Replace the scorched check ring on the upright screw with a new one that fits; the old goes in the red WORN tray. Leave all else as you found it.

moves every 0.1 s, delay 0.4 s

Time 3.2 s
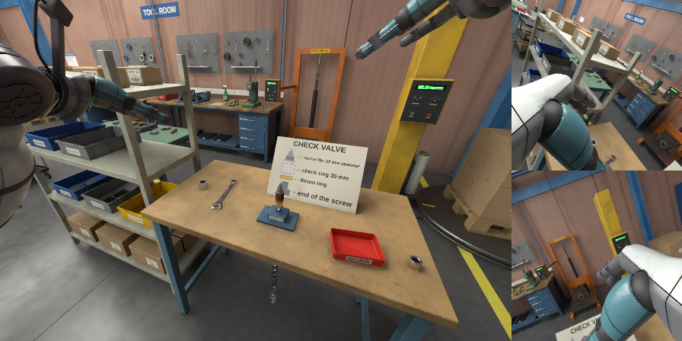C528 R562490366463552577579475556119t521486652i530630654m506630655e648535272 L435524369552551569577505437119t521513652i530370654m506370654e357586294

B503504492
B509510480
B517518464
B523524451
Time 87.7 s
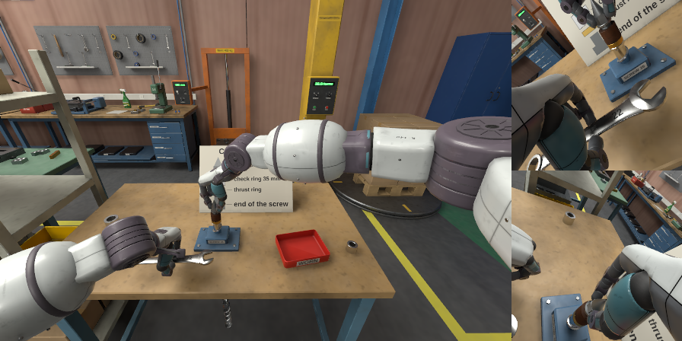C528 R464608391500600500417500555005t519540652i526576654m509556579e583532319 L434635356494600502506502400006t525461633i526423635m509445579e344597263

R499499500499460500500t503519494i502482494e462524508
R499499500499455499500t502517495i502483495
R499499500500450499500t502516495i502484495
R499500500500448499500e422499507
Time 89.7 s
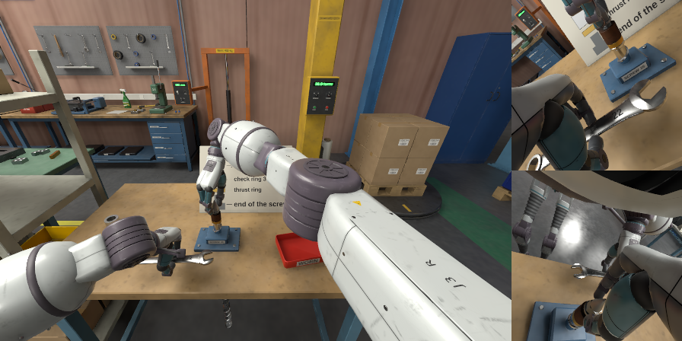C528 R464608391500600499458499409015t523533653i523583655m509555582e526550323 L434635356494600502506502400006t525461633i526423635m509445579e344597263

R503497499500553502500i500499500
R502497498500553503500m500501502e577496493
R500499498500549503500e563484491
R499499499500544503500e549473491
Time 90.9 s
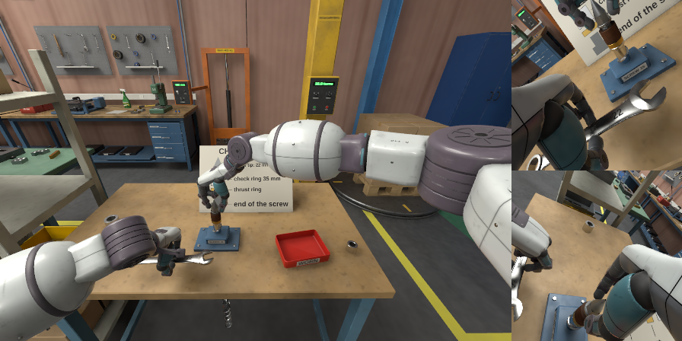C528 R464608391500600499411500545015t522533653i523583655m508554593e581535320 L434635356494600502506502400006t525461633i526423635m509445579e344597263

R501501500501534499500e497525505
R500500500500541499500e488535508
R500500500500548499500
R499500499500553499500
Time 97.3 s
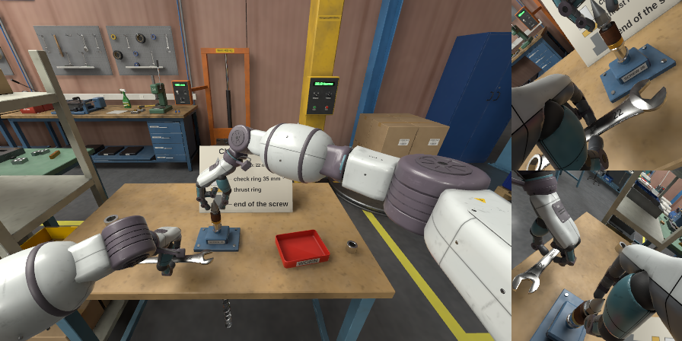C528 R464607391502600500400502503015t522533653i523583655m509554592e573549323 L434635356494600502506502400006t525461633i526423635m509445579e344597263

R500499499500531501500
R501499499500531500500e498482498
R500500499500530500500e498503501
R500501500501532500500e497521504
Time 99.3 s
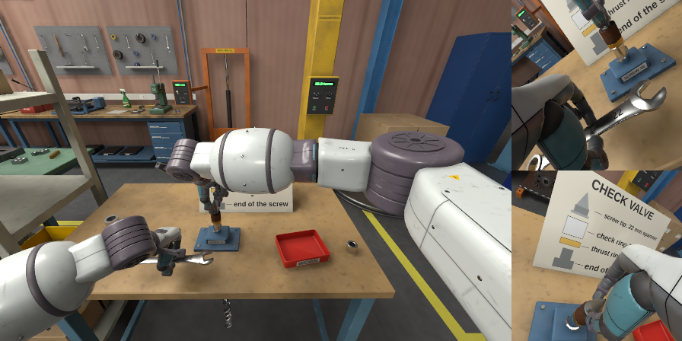C528 R465608391499600500542501591006t521539652i524577654m509554589e561539324 L434635356494600502506502400006t525461633i526423635m509445579e344597263

R501499500500447501500t508528490i505474489m500500496e546502491
R501499499500447501500t508527490i505475490m500500497e539489490
R500499499500452501500t507526491i504476491m500501498e525472491
R500499499500460502500t507525492m500501498e514469493
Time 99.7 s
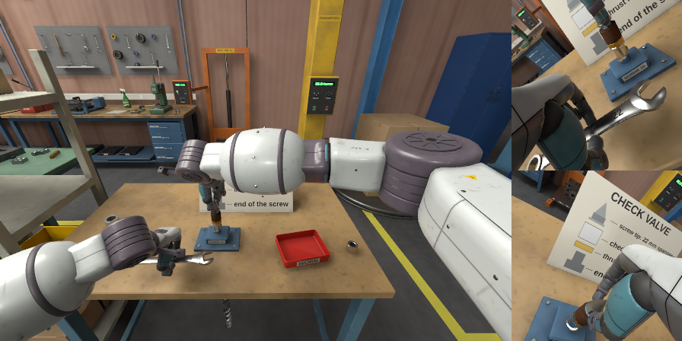C528 R464607391501600500513500599005t518539652i524576654m509554584e567539324 L434635356494600502506502400006t525461633i526423635m509445579e344597263

R500499500500466502500t507524492i503476491m500502499e508485496
R501499500500469502500t507523492i504477491m500501499
R501499500499469502500i504478492
R500499500499468501500
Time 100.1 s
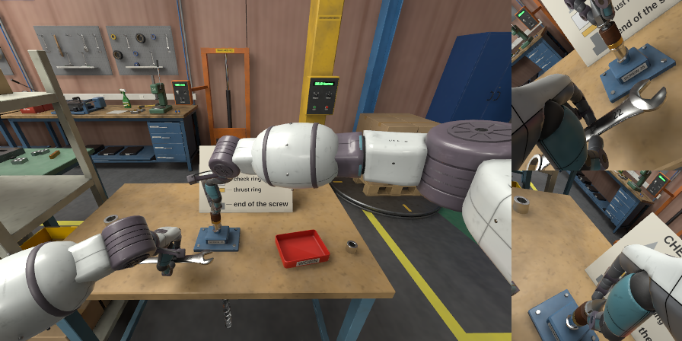C528 R464608391502600500452501588005t519540652i525576654m509554580e580534320 L434635356494600502506502400006t525461633i526423635m509445579e344597263

R500498500500468501500t507522493i504478492e495533504
R500498500500467501500i503479492
R500499500500463500500t506521493
R500499500500460500500e467525508
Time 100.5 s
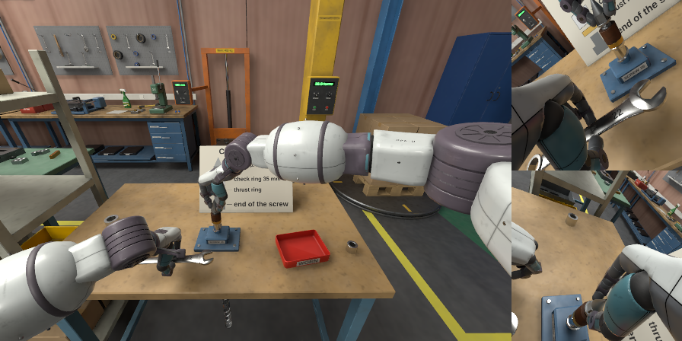C528 R465608391500600500415500553006t520539652i524576654m509556579e583534319 L434635356494600502506502400006t525461633i526423635m509445579e344597263

R499499500500457500500
R499499500500452499500t505523493i504477492
R500499500500449499500e428502508
R499500500501447499500
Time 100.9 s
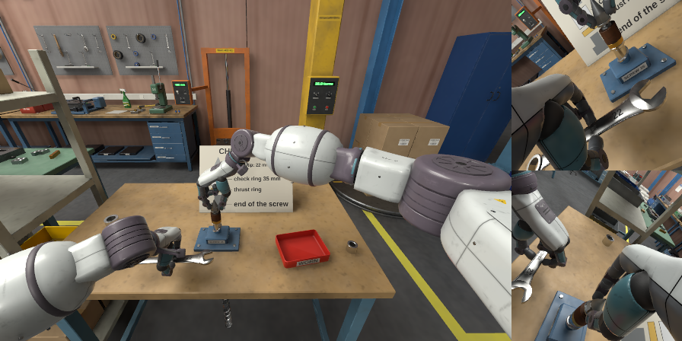C528 R464607391499600500400499506006t522539652i524577654m509556578e579548321 L434635356494600502506502400006t525461633i526423635m509445579e344597263

R499500500501449498500t503517495i502482494
R499501499501460497500t501505498i501493498
R500501499501473497500t499500500i500499500
R501500500501486497500t499500500i500501500
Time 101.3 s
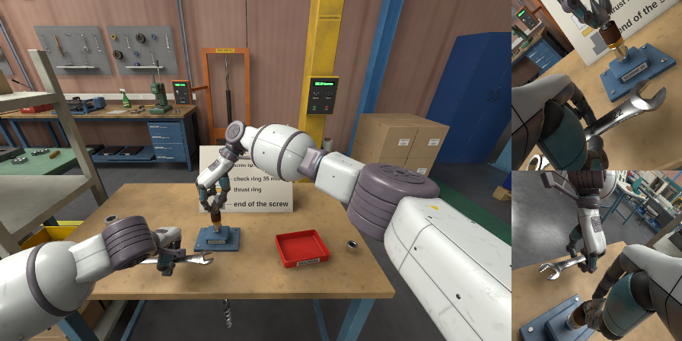C528 R464607391498600500418498442006t523540652i524578655m509556578e558554324 L434635356494600502506502400006t525461633i526423635m509445579e344598263

R501500500
Rt500501499i500501499
Rt500498499i500502499
Ri500503500
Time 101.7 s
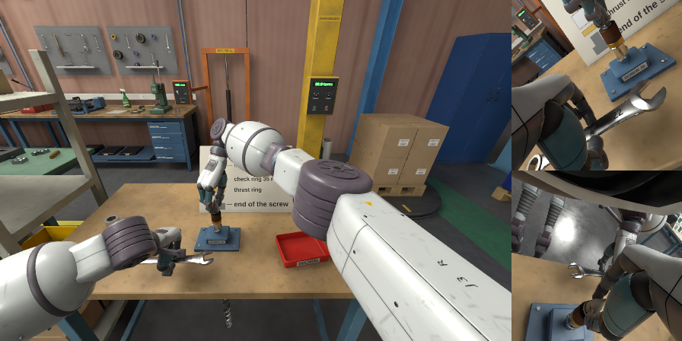C528 R464607391497600499457498410009t523537653i524578655m509556578e531551324 L434635356494600502506502400006t525461633i526423635m509445579e345598264

Rt500498500
Rt500498501m500499504
Rm500500507
Rt499499501m500500507
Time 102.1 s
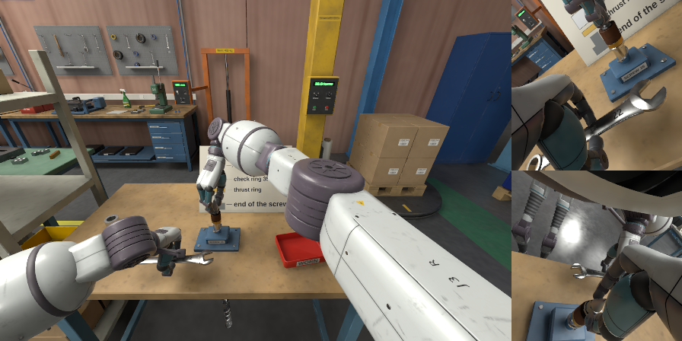C528 R464607391499600500458500409011t522536652i524581654m509556578e527551323 L434635356494600502506502400006t525461633i526423635m509445579e344597263

Rt499499500i499501500m499500507
R500500500500501500500m499499506
R500500500500508500500m500500503
R501500501500517500500m500500503e532501505
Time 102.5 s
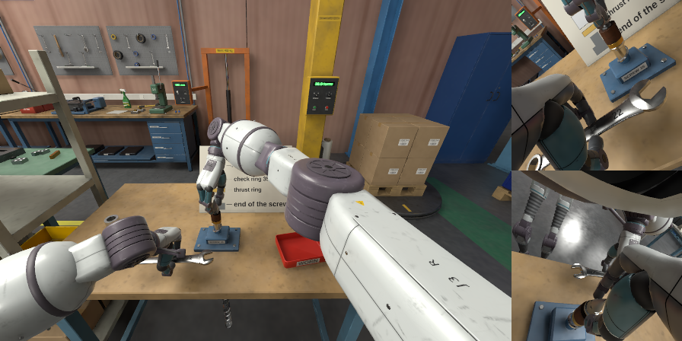C528 R464607391500600500458500409014t522534653i524582654m509555584e527551323 L434635356494600502506502400006t525461633i526423635m509445579e344597263

R502500501500532500500
R502499501499545501500m500500502e579507504
R503499500499552502500
R503497500500553502500m500500501e582501494
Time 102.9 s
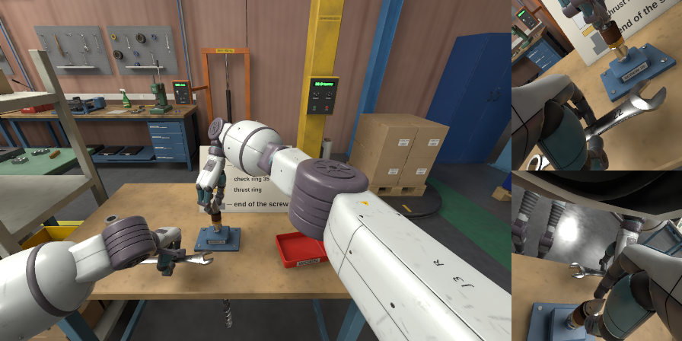C528 R464607391500600500452500412015t521533653i523583654m509555590e529551324 L434635356494600502506502400006t525461633i526423635m509445579e344597263

R501496499500550502500e570490491
R500497498500546503500e556478491
R500500498500543503500
R500500499501539502500e532468492
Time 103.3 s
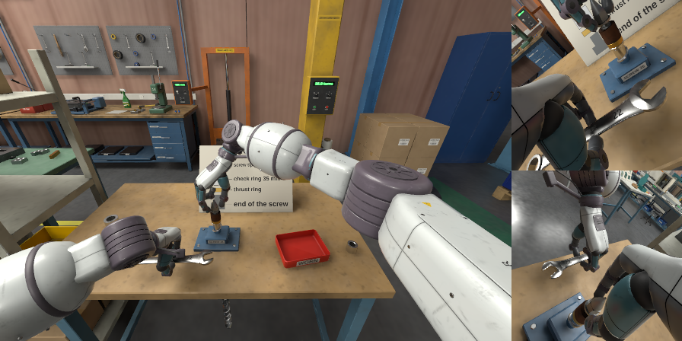C528 R464608391502600500415502448015t521533653i523583654m509555592e555552325 L434635356494600502506502400006t525461633i526423635m509445579e344597263

R500500499501535502500
R500500500501532502500e511461494
R500499500500531501500
R501499499500531500500e497465496
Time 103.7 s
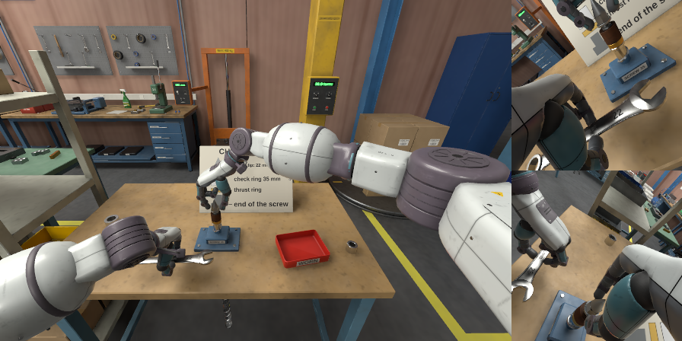C528 R464607391501600499402501518015t521533653i523583654m509554593e577545322 L434635356494600502506502400006t525461633i526423635m509445579e344597263

R500500499500531500500e497483498
R501500500501531500500e499504501
R500500500501533500500e497520504
R501501500501539500500e492535507
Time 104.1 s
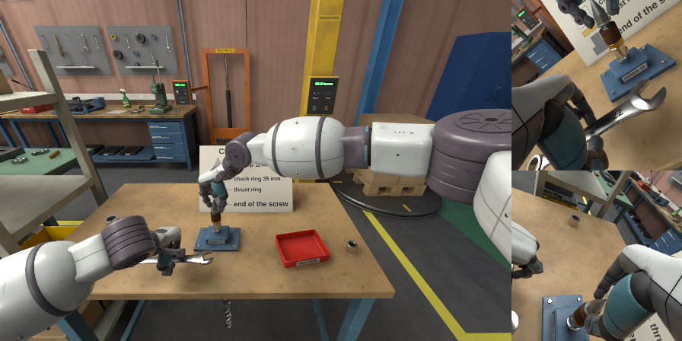C528 R464607391500600499420501560015t521533653i523583654m509554593e582530319 L434635356494600502506502400006t525461633i526423635m509445579e344597263

R500499501500546499500e480530508
R500500500500552499500
R498499500500554498500e450500510
R498501499501544498500t500503500i500497500
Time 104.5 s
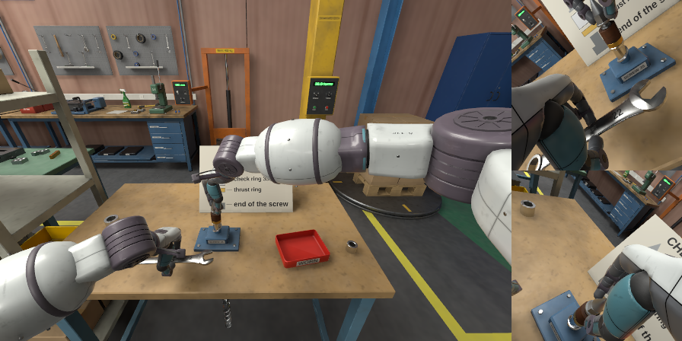C528 R465608391499600499454501589015t521533653i523583654m509554593e581529320 L434635356494600502506502400006t525461633i526423635m509445579e344597263

R499500499501530497500t501506499i501495499m500500499
R501499500500516498500t500499500i500501500m500500501
Rt500501501i500499501
Rt501507499i501493499m500500499
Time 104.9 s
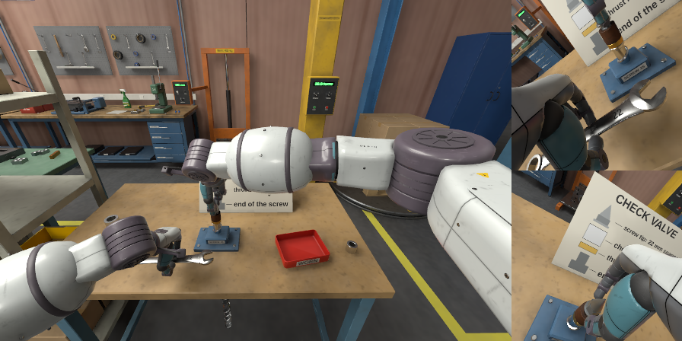C528 R465607391498600499523502597015t521533653i523583654m509554593e570537323 L434635356494600502506502400006t525461633i526423635m509445579e344597263

Rt502518495i503482495m500499496
Rt502525492i504476492
Rt503530489i505472489m500500496
R500499500500493500500m500500496e506495499
